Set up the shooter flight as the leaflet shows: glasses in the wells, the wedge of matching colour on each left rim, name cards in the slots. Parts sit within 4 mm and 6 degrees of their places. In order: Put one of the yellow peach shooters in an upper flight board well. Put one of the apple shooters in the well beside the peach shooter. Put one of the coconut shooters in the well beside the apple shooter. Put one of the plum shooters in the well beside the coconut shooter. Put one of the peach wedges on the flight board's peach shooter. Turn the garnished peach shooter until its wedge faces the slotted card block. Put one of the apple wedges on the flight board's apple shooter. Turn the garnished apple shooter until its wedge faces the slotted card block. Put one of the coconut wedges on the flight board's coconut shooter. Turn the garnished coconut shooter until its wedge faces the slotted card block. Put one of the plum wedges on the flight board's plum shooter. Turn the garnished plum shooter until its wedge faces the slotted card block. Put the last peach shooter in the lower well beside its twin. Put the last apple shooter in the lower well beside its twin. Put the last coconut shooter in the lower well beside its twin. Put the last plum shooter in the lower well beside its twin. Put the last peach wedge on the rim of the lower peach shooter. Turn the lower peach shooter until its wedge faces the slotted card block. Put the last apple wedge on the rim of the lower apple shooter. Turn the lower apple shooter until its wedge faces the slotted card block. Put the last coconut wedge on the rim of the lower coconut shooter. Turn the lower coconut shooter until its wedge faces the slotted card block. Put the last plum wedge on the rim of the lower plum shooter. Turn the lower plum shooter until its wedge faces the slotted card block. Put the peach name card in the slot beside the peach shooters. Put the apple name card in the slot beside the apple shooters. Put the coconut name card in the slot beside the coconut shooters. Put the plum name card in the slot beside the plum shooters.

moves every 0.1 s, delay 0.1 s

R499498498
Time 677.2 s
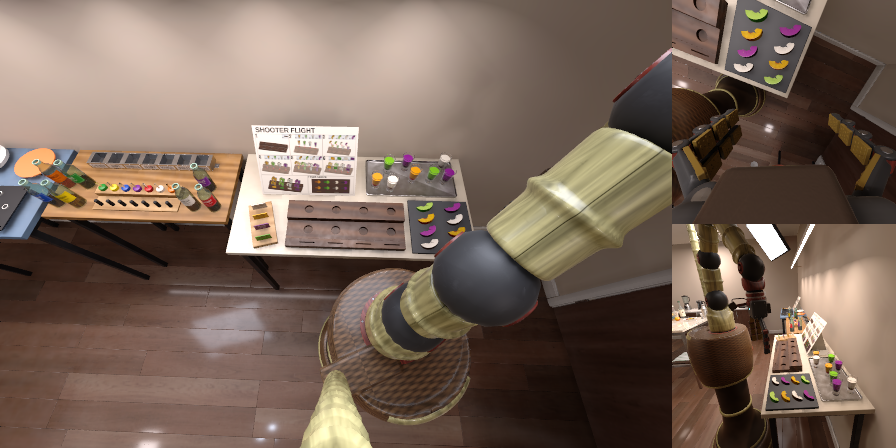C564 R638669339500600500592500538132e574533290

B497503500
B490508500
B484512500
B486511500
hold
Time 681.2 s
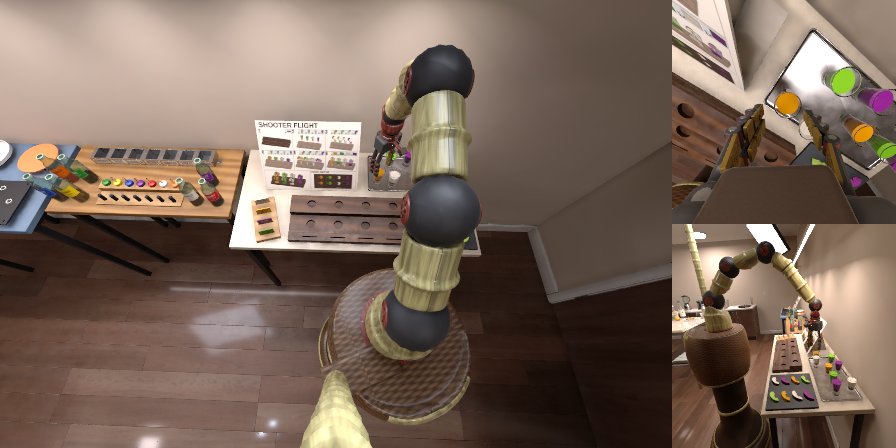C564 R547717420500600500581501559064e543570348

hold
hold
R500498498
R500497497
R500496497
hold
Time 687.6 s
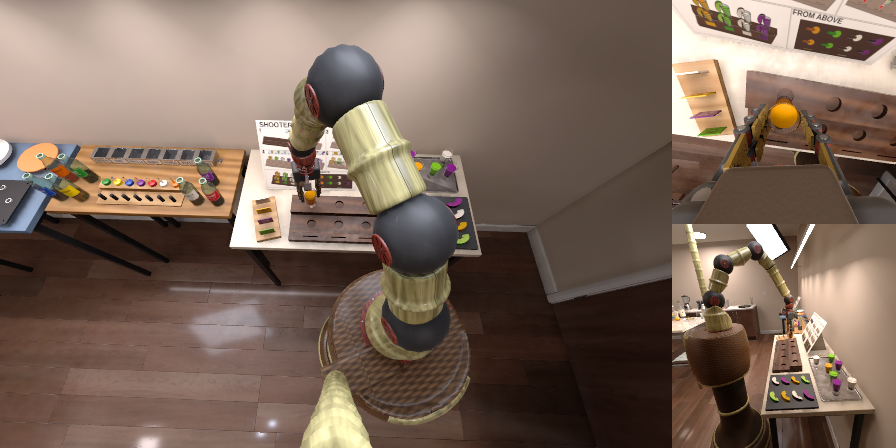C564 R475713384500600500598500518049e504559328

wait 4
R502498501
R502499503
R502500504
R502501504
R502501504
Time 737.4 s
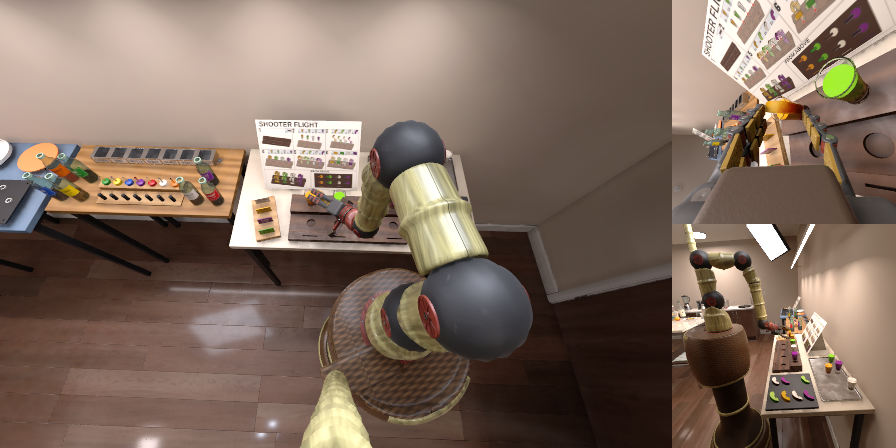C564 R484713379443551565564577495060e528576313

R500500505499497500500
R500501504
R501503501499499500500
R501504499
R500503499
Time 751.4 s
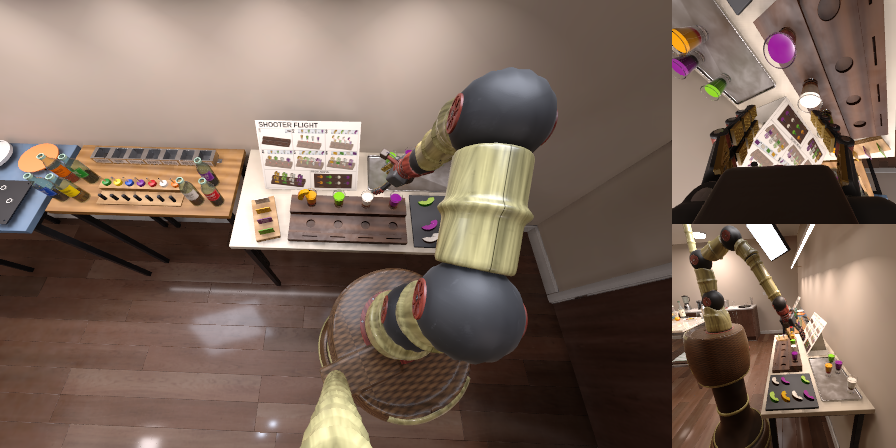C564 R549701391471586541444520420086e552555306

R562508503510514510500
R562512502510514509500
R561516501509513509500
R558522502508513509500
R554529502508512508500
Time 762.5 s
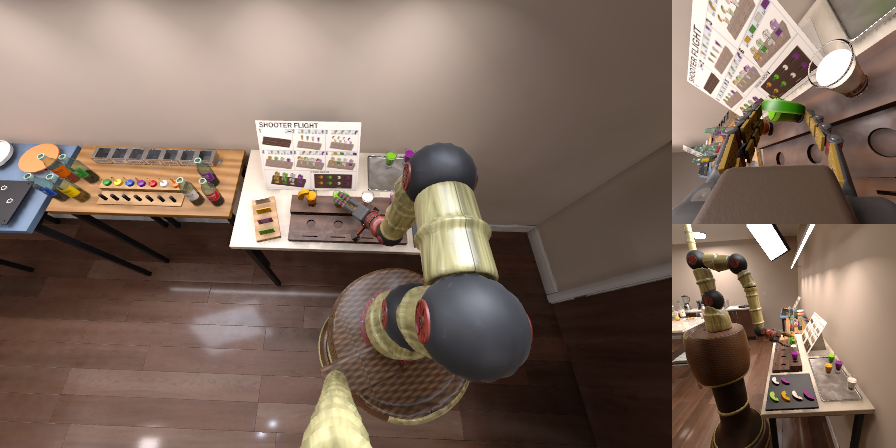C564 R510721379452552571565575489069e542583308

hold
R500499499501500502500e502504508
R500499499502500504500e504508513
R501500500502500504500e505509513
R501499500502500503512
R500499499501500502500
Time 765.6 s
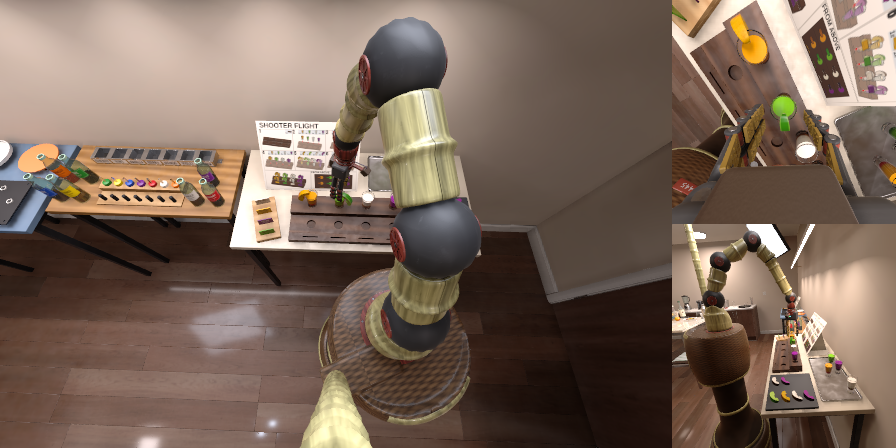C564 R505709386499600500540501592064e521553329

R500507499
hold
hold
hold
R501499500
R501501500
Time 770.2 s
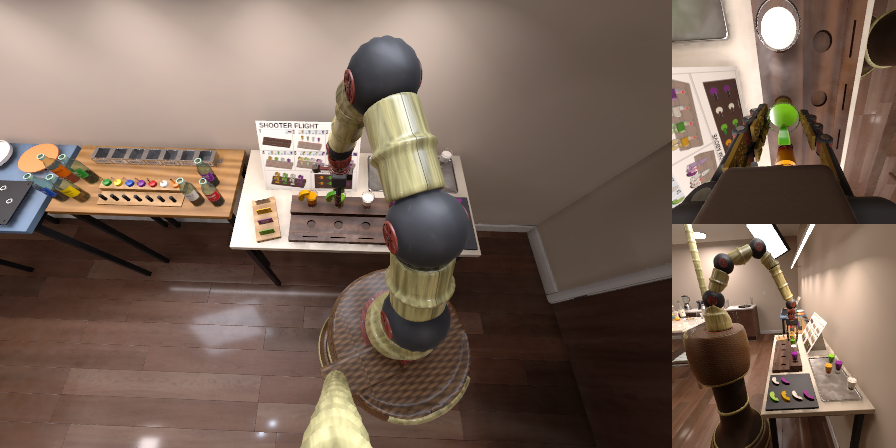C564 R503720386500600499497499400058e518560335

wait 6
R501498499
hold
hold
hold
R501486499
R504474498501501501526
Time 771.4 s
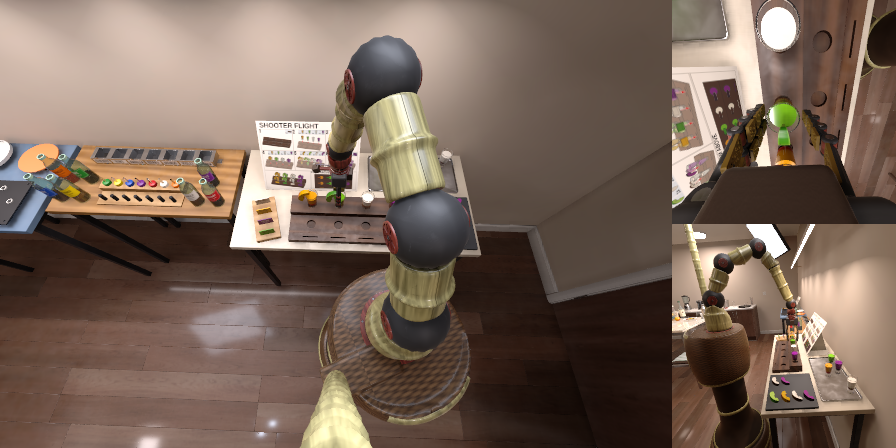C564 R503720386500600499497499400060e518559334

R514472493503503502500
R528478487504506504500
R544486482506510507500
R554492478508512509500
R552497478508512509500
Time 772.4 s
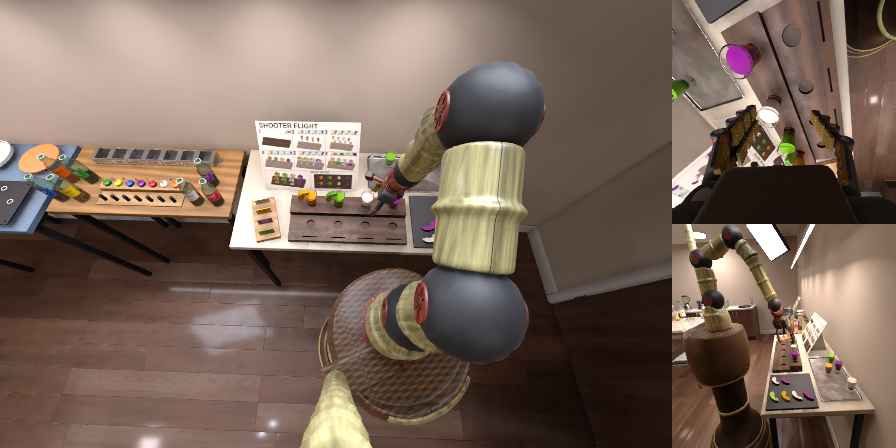C564 R541710371478594527461516409086e549553302

R551508479510516511500e527517476
R552510479511516511500
R552512478511517511500
R551512478510517511500e538524490
R551515477510516511500
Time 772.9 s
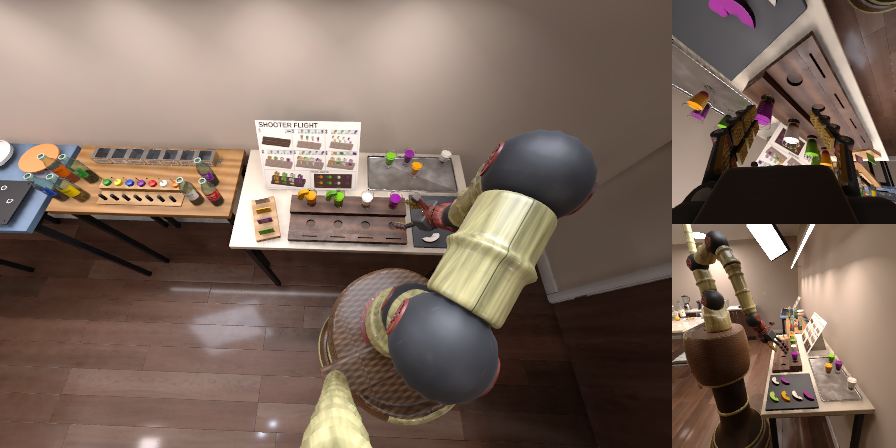C564 R569714360470579553432521430086e566564291

R552519478510515510500
R551525478509514509500
R546529479508513508500
R530531485505510506500e544538496
R514530492503506504500e540530505
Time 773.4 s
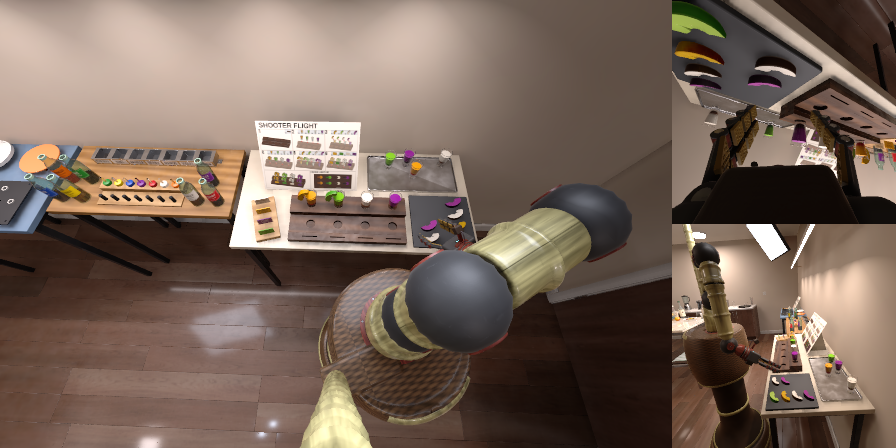C564 R595728349473562573413516454086e591585286

R504522498e526521508
R499512499e512511506
R498503500
hold
R499499499
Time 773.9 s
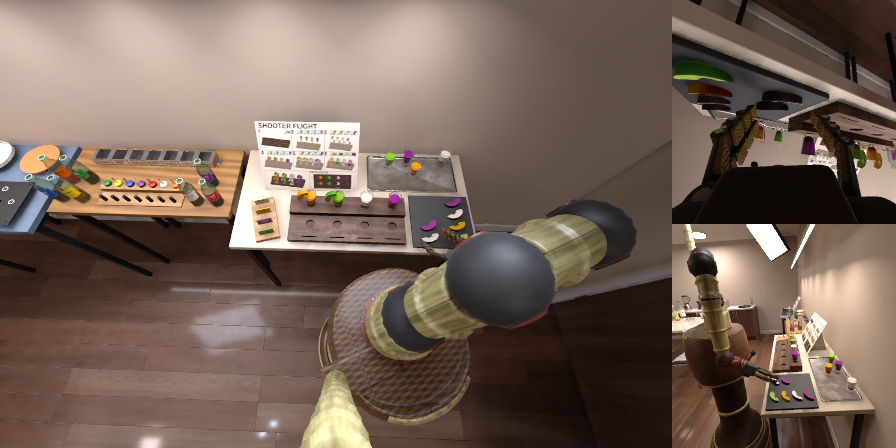C564 R597736348474561575411515457086e598592288

hold
hold
hold
hold
R498498499
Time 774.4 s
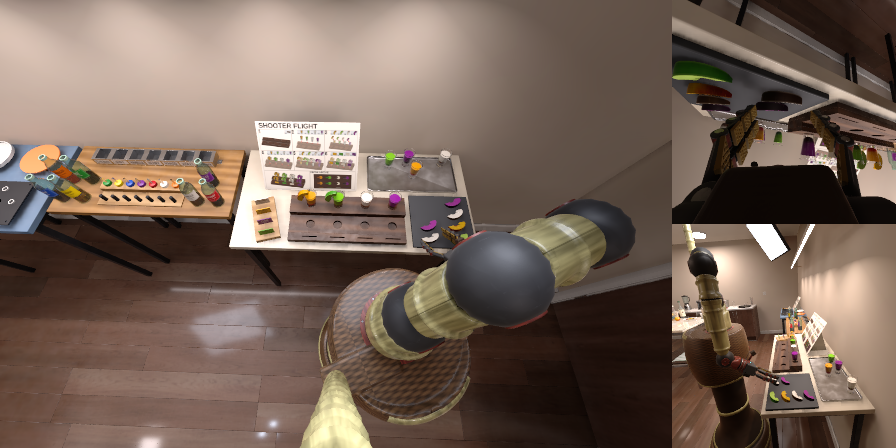C564 R598737348474561575411515457086e598592288

hold
hold
hold
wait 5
R499499500
R499500502
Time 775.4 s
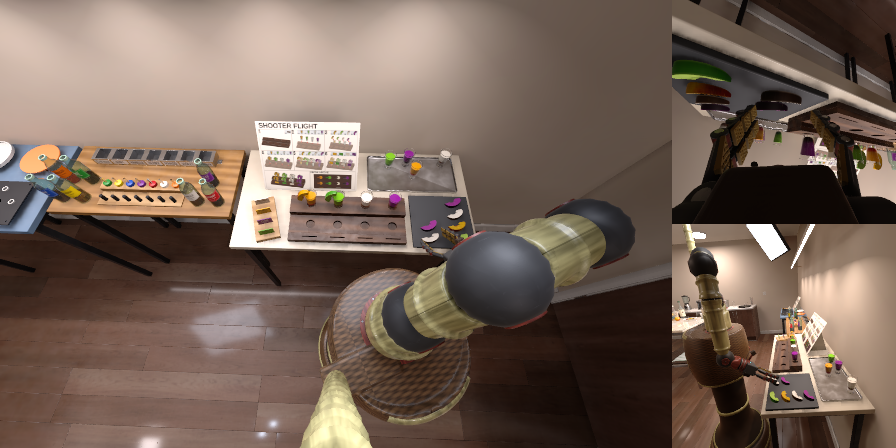C564 R597737348474561575411515457086e598592289

R499500503500499500500
R500500504
R500501504500499500500
R499501504
R499501502
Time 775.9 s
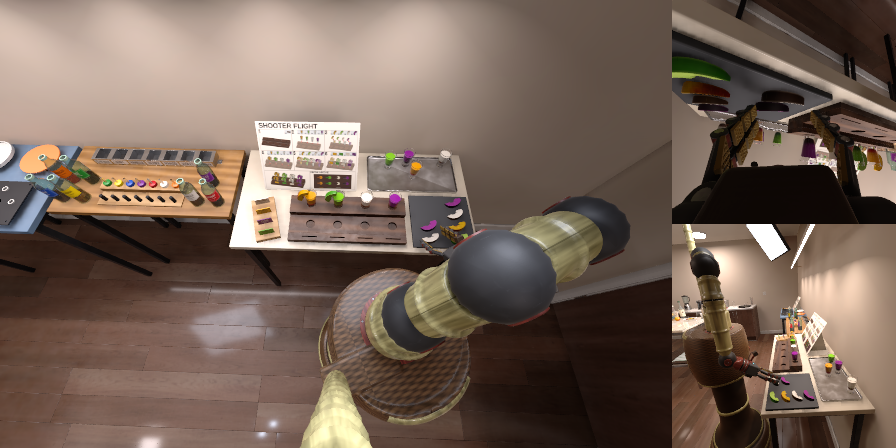C564 R597738351473561574412515455086e598593291

R500502500
R499502499
R499502499
R499503498
R499503498
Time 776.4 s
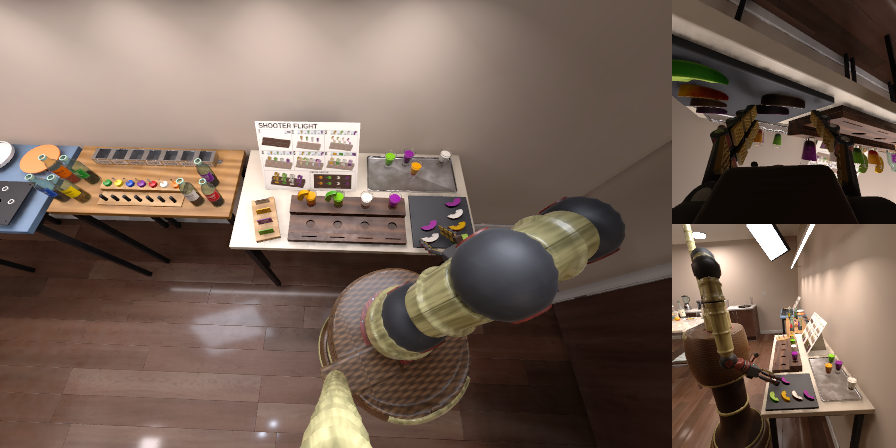C564 R597740351473561574412515456086e599595291

R500503499
R500503499
hold
hold
R499498499500500499482
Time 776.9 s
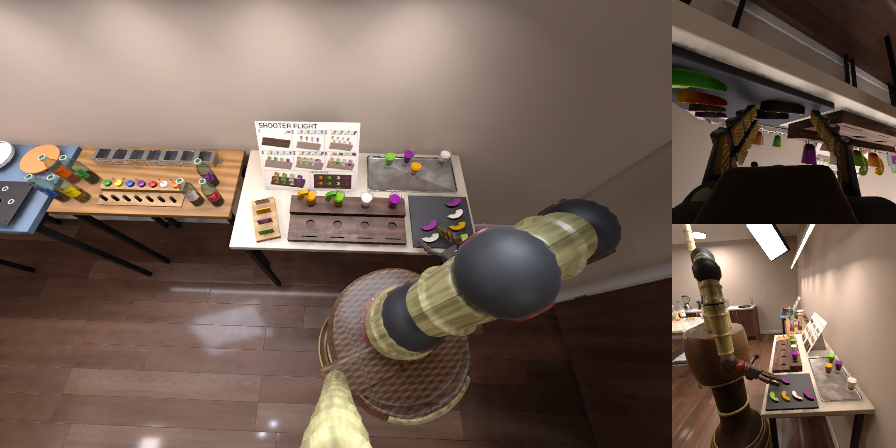C564 R597742351473561574412515456086e600597292

hold
hold
hold
hold
hold
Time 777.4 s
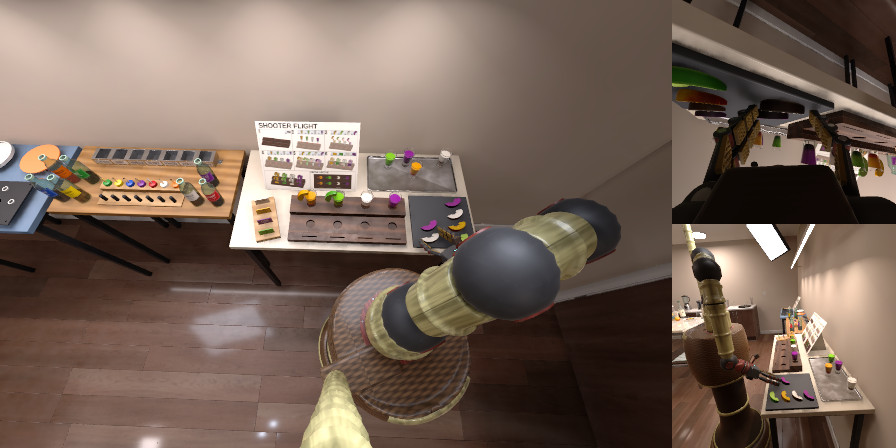C564 R597742351473561574412515456074e599596292

hold
hold
hold
hold
R498489499501498499500
R494478501502496496500
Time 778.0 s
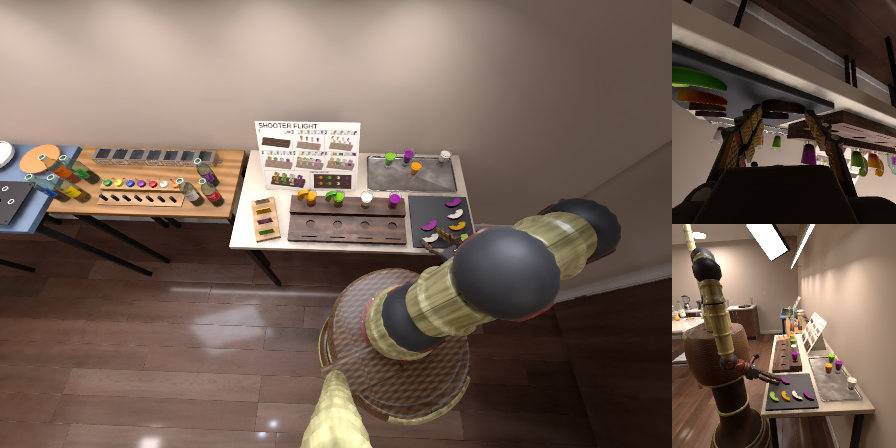C564 R597741351473561574412515455070e599595291

R483472507506490489500
R470471513511483482500
R463472516514479477500
R461475517515476475500
R462478517516475474500
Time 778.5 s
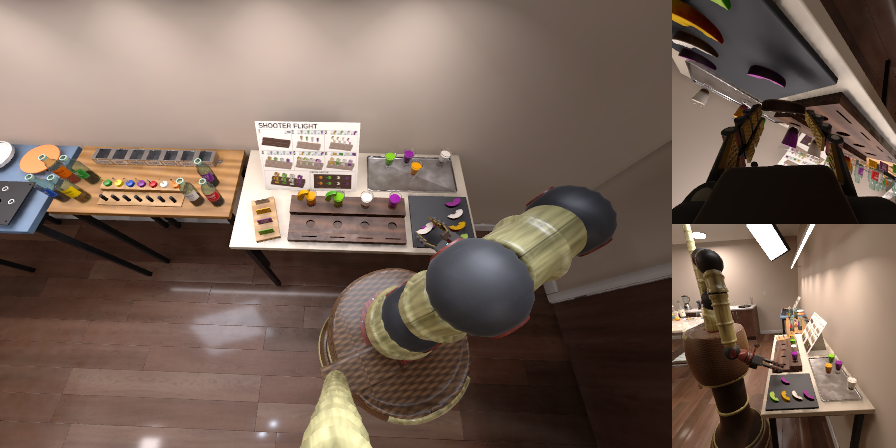C564 R584727357471557577436548440070e583585292

R465479516517475473500
R465481514517474473500
R464481514517474473500
R463482515516475473500
R463483517516475473500
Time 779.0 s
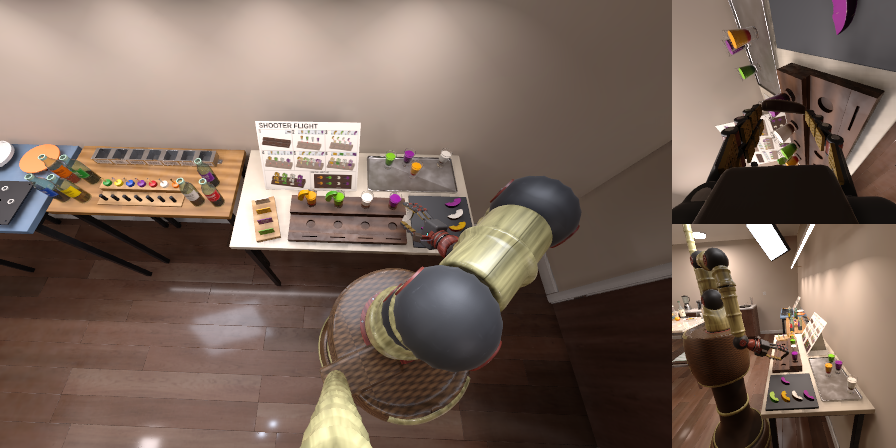C564 R565717367462551577501583445070e569581294

R460484518516474473500
R458484518516475474500
R460488516514479478500
R465494514511484483500
R478505508507490490500
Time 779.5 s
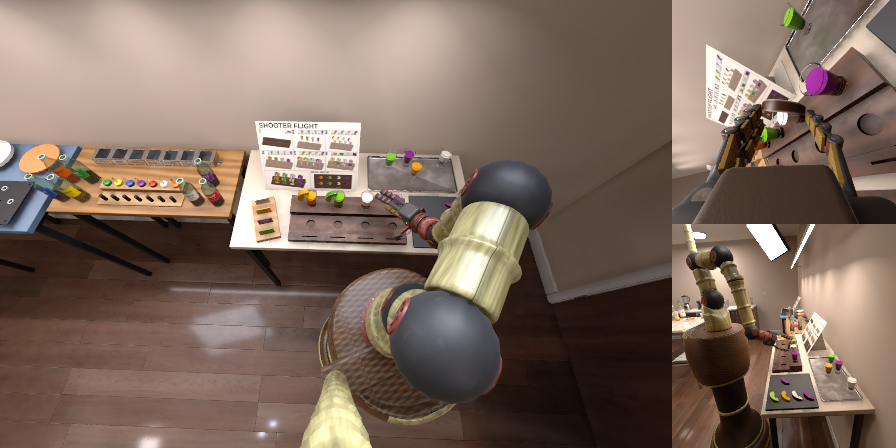C564 R544710376454551573558579481070e558577297

R491513503503495496500
R499514500
R501510499
hold
Re520493539
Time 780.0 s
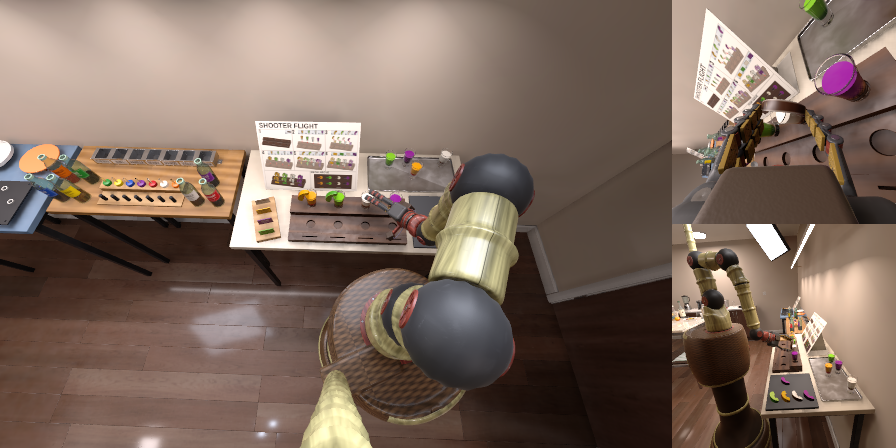C564 R539716378452551571564576488070e559581301

Re519492538
Re519492538
Re501500504
hold
hold
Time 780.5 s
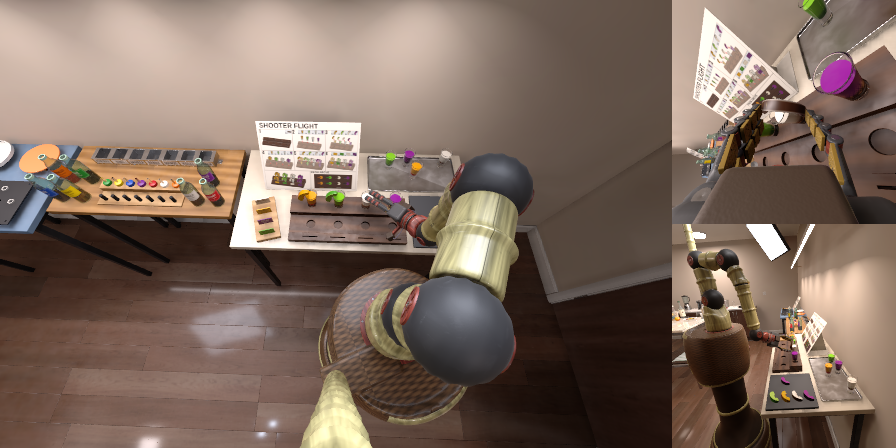C564 R540717378452551572564576488070e560581303

hold
hold
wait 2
R500499499
R500501499501500500500
R500502498
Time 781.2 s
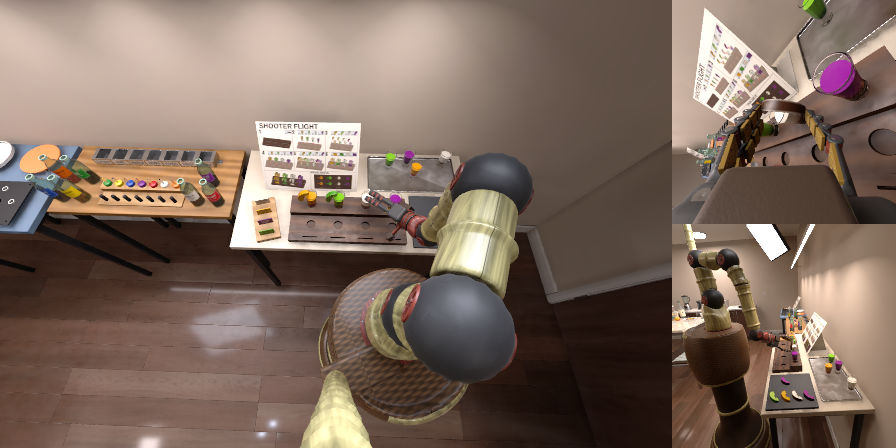C564 R540717378452551572564576488070e560582303

R500503498501500499500
R499503499
R498502499
R498501499
R498501499
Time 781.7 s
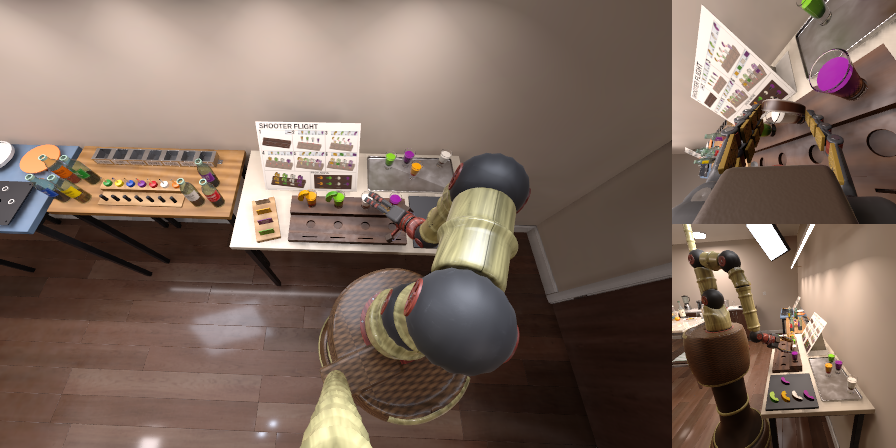C564 R539719378453551572564576489070e560584304

R498500499
R498500499
R498501499
R499501499
R499501499
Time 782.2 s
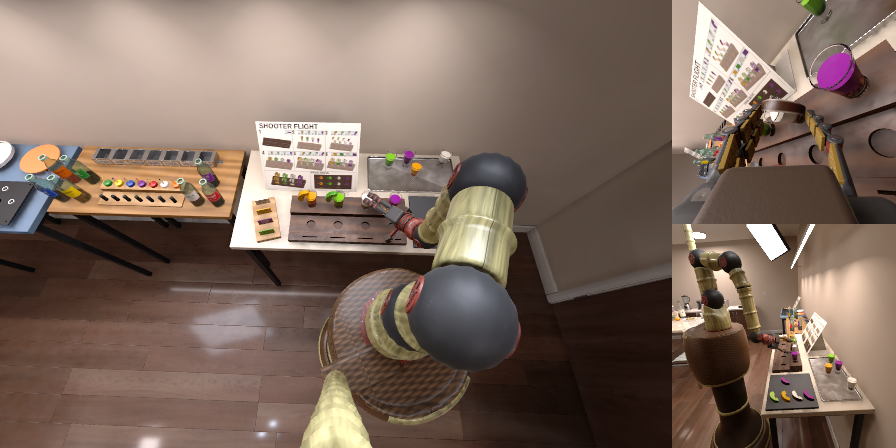C564 R538721378453551572564576489070e560585305

R500501499
R500502499
R500502499
R500501499
R500498499
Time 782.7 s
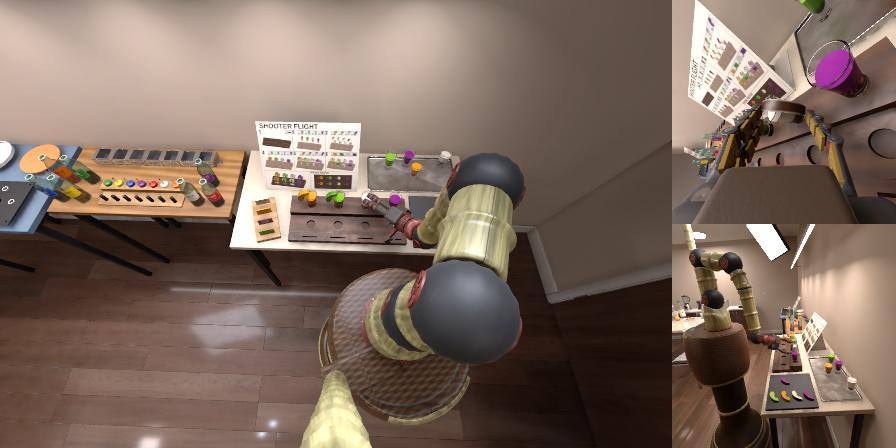C564 R538722378452550572564576490070e561586306

hold
hold
hold
hold
hold
R499499498501500502500e505504507
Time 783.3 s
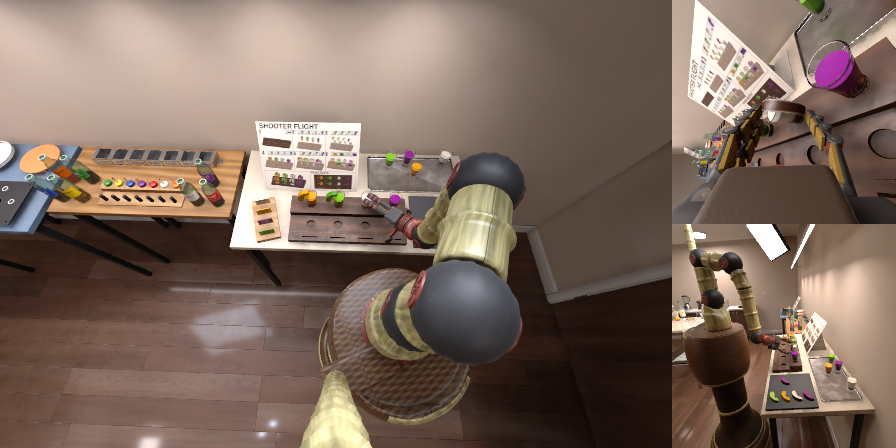C564 R538722378453551572564576489070e560586306

R499499498502499504500e510508511
R500499499502500505500
R500499500502500504511
R499499499501500502500
hold
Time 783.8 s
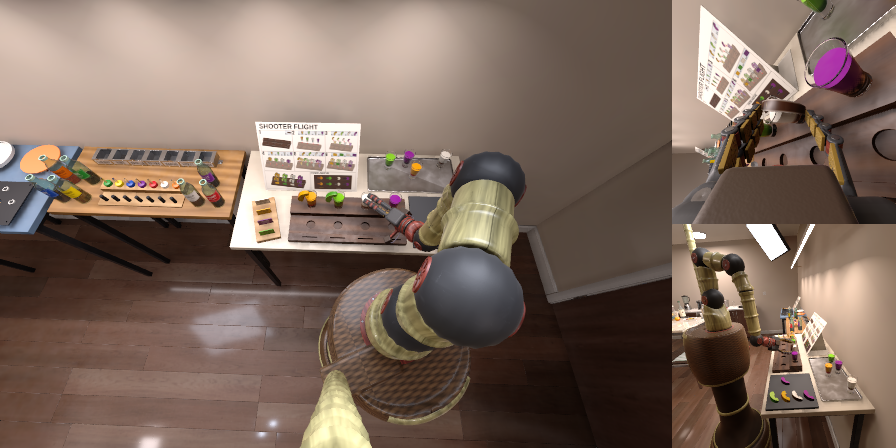C564 R538723378449545573559580492070e564589309

hold
hold
R500498499
hold
hold
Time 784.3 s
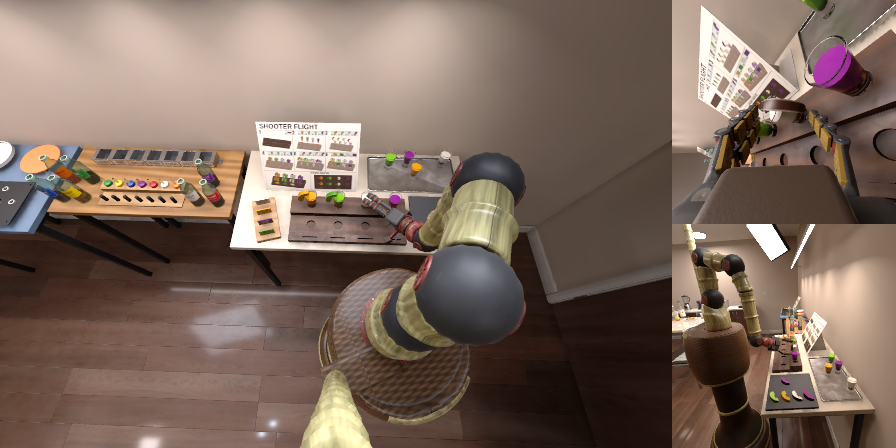C564 R538723378449545573559580492081e564589309

R504494492500499499500
R508488486500497497500
R506483488499489492500
R502481493498481485500
R500479498497474479500
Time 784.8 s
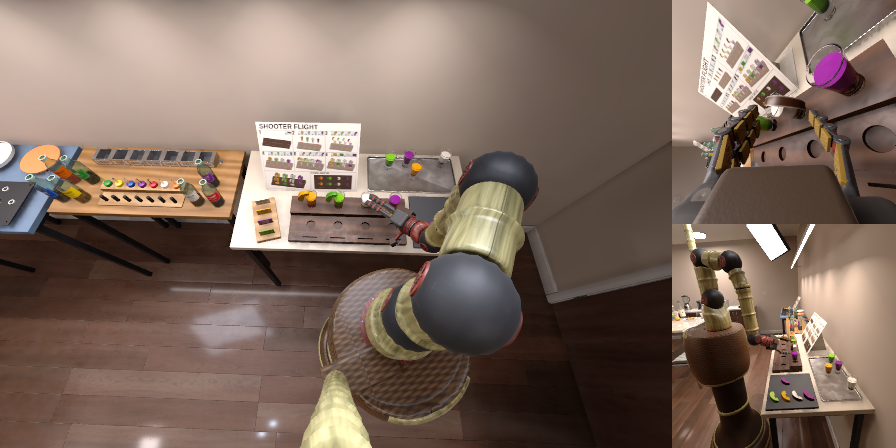C564 R541718375446550567567575498081e564580305

R497479500496469475500
R496480503496467473500
R495482505496467473483
R494485507496467473500
R492488510497467473500
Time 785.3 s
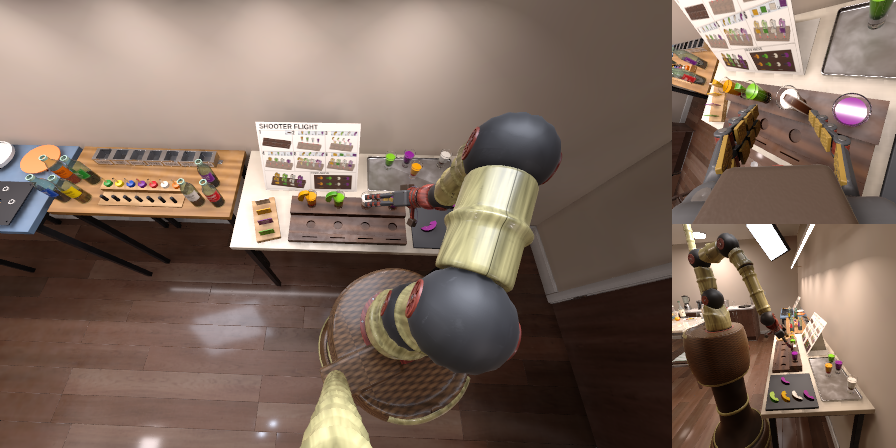C564 R539708376449580531584538539081e555561307

R490492512497468474500
R489495514497469474500
R489500515497469475500
R489504515497471476500
R491508512498477480500
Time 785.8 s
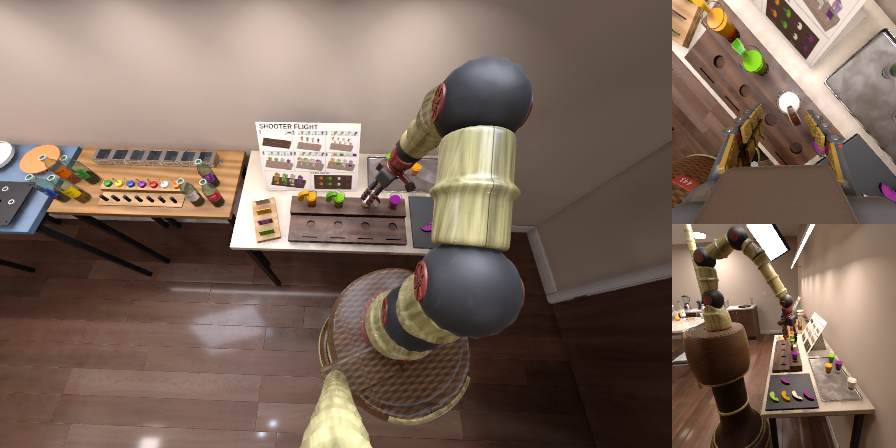C564 R534707382482598504557507582064e541554319

R494509508499483486500
R497509502500491492500
R500507499
R501504498
hold
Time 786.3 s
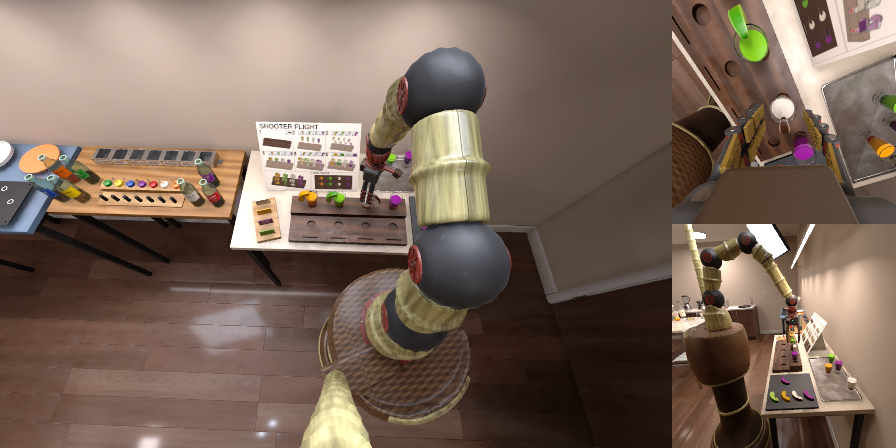C564 R533712385500600500539499592064e536557324

hold
hold
R499507499
R500515498
R500517498
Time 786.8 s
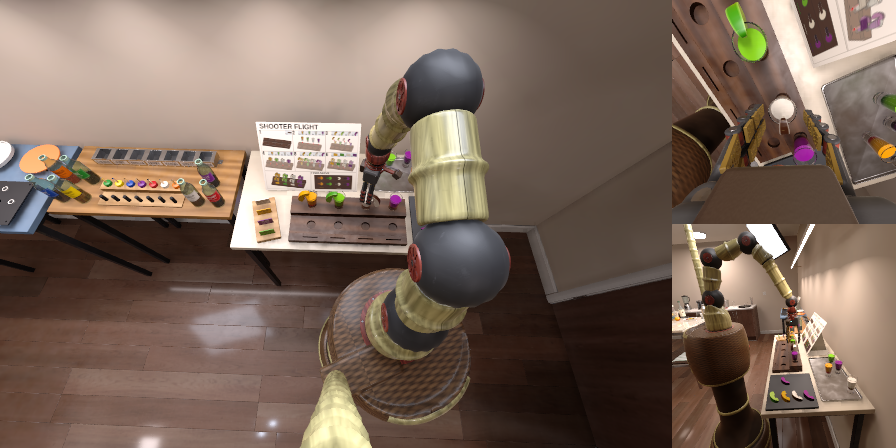C564 R533715385500600500539500592064e535560326

R500514499
R500509498
R500504498500500500478
R500501499
R500500499
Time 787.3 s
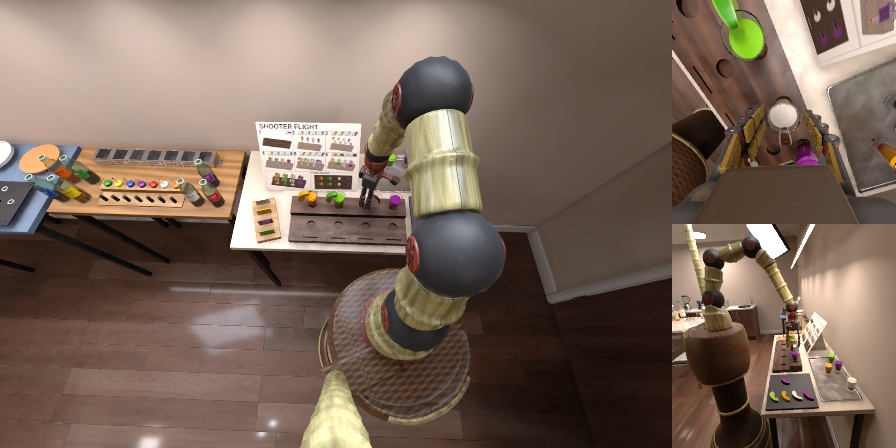C564 R533721385500600500539500592064e535563329

hold
hold
hold
hold
hold
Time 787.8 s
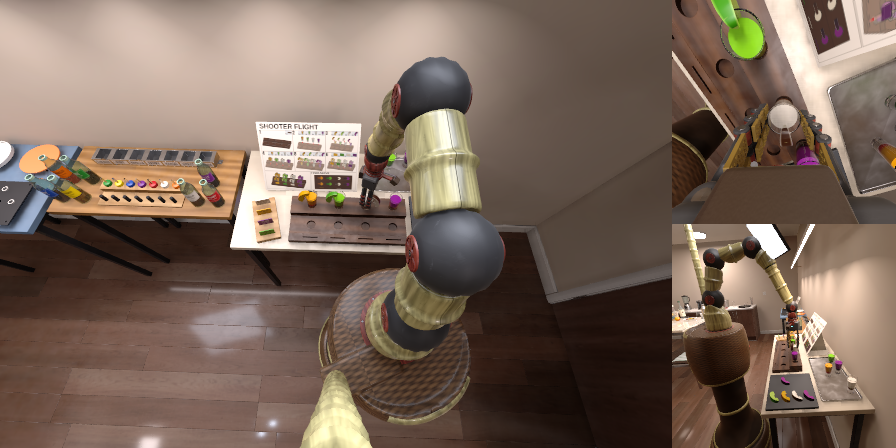C564 R533722385500600500539500592049e535563329

hold
R500498499500508500490
R500498499500518500500
R500498498500528500500
R500498498500536500500
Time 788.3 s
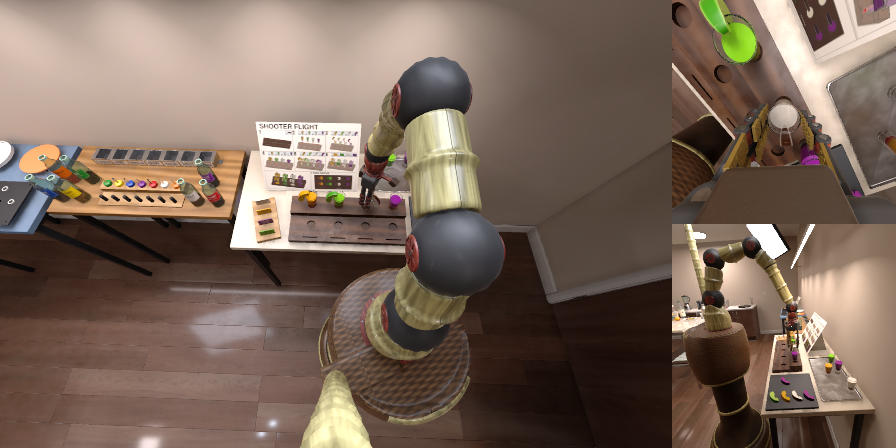C564 R533722385500600500556500583048e535563329

R499498498500543500500
R499498499500547500500
R499498499500549500500
R499498499500549501500
R499498499501549501500
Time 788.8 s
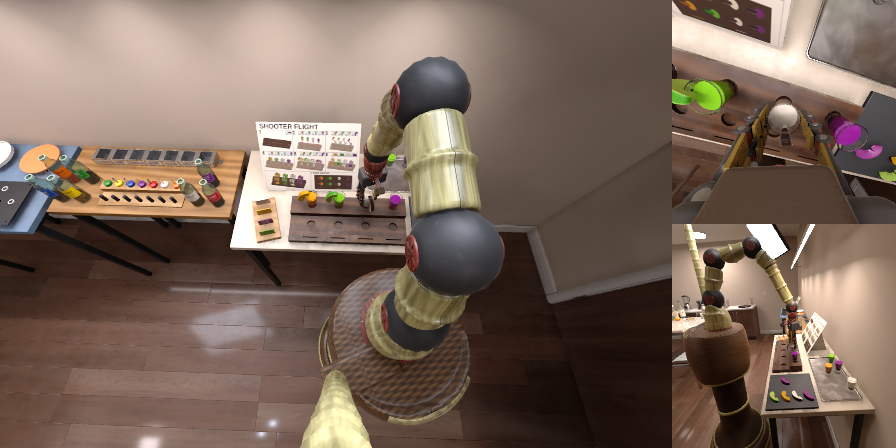C564 R532722385501600499599499512048e535563329

R499498499500549500500
R499498499500549500500
R499498500500548500500
R499498500500546500500
R499498500500544500500
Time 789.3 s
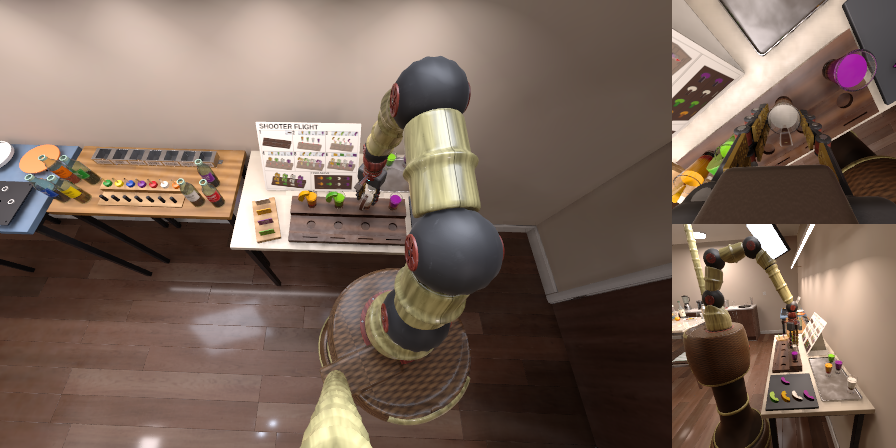C564 R532722385501600499570499428048e535563330

R500498499500539500500
R500498499501535501500
R500498499501530501500
R500498499500525500500
R500499500500519500500
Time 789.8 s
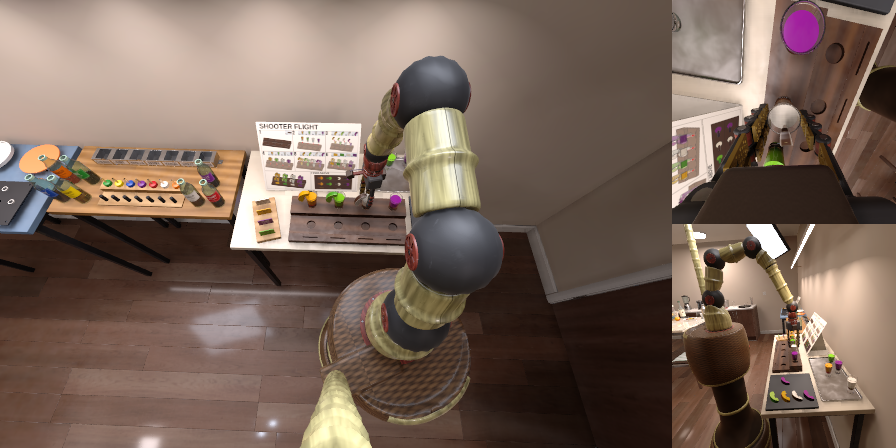C564 R532722385500600499510499400048e535563330

R500499500500514500512
R500499499500508500500
hold
hold
hold
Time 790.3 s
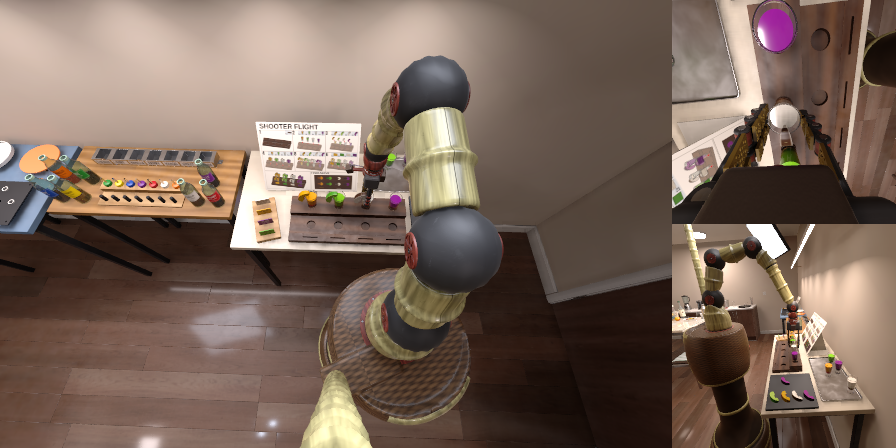C564 R532722386500600499492499400049e535564330

hold
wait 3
R500498499
hold
hold
R500484499
